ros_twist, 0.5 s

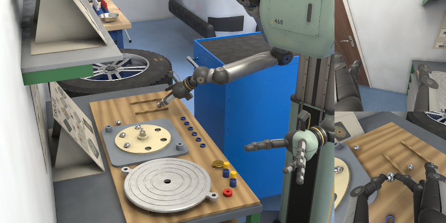R 257 -550 88, 35 -69 -63, -87 -49 5, 19, tips 0 -19 144, 23 83 144, 0 18 146, -23 78 145. L 577 262 308, 97 -21 -7, -22 -97 -11, 126, tips 0 76 145, 23 -102 129, 0 -74 147, -23 -102 129. Base. Camera 1357 813 916, -57 -69 -45, -76 65 -4

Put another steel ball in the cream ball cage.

right_twist: {linear: {x: 0.171, y: 0.157, z: 0.002}, angular: {x: 0.08, y: 0.02, z: 0.22}}
right_gripper: {position: 0.004}
right_thumb: {thumb_x: 0.000, thumb_y: 0.000, thumb_z: 0.000}
right_index: {index_x: 0.000, index_y: 0.002, index_z: -0.001}
right_middle: {middle_x: 0.000, middle_y: 0.000, middle_z: 0.000}
right_ring: {ring_x: 0.000, ring_y: 0.000, ring_z: 0.000}
left_twist: {linear: {x: 0.001, y: 0.000, z: 0.000}, angular: {x: 0.00, y: 0.00, z: 0.00}}
left_gripper: {position: 0.126}
left_thumb: {thumb_x: 0.000, thumb_y: 0.000, thumb_z: 0.000}
left_index: {index_x: 0.000, index_y: 0.000, index_z: 0.000}
left_middle: {middle_x: 0.000, middle_y: 0.000, middle_z: 0.000}
left_ring: {ring_x: 0.000, ring_y: 0.000, ring_z: 0.000}
cmd_vel: {linear: {x: 0.000, y: 0.000}, angular: {z: 0.000}}
